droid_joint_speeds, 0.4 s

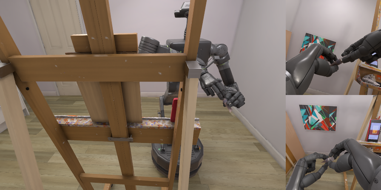R joints 109 18 -112 125 28 -81 152, 465 47 1018, 42 50 -75, 90 -34 28, 11, tips 15 33 124, 24 59 126, 6 59 125, -10 40 66, -21 39 60. L joints 9 28 -30 121 136 21 -61, 487 73 983, 63 -75 -21, -68 -40 -61, 6, tips 15 -36 124, 24 -57 126, 7 -56 125, -10 -43 56, -22 -42 50. Torso joints 282. Camera 1075 -351 1341, -90 1 -44, 3 100 -3

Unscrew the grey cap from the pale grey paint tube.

[0.00, 0.00, 0.00, 0.00, 0.00, 0.00, 0.00, 1.00, 0.001, 0.012, -0.004, -0.002, -0.006, -0.003, 0.000, -0.005, -0.002, 0.000, 0.001, -0.005, 0.001, 0.000, -0.003, 0.00, 0.00, 0.00, 0.00, 0.00, 0.00, 0.00, 1.00, 0.000, 0.000, 0.000, 0.000, 0.000, 0.000, 0.000, 0.000, 0.000, 0.000, 0.000, 0.000, 0.000, 0.000, 0.000, 0.000]
